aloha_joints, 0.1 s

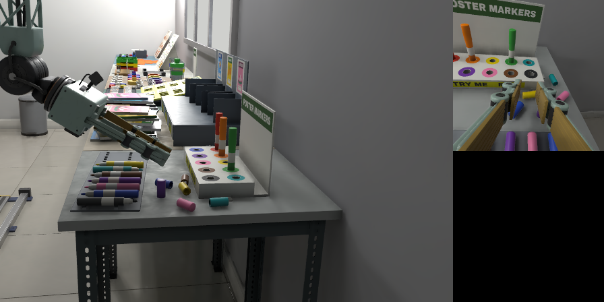R joints 30 60 121 -20 -61 -1, 863 -357 91, 86 -15 -49, -16 -99 2, 32. Torso joints 194. Base. Camera 823 -1379 388, 18 94 -27, 98 -18 4
[0.515, 1.046, 2.109, -0.343, -1.071, -0.025, 0.18, 0.194, 0.000, 0.000, 0.000]

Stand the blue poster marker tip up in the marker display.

[0.599, 1.008, 2.138, -0.476, -0.941, -0.014, 0.18, 0.194, 0.000, 0.000, 0.000]
